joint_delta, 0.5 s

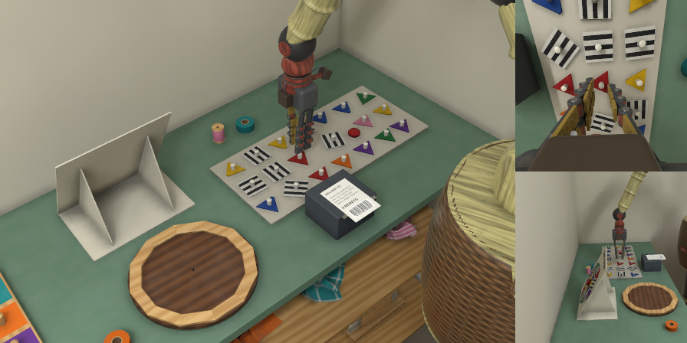R joints 13 36 32 84 0 27 -84, 602 -127 74, -1 0 -100, 95 -33 -1, 24. Torso joints 369. Camera -24 866 1066, 44 -58 -68, -82 -57 -5

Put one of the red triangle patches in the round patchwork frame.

R500499502503500495505500
